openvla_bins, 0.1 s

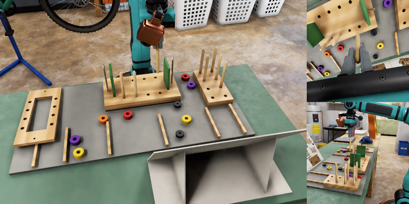R 15 -201 885, 3 72 70, 100 -5 1, 11. Camera 749, -1 -72 -70

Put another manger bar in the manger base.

125 139 138 128 128 128 0
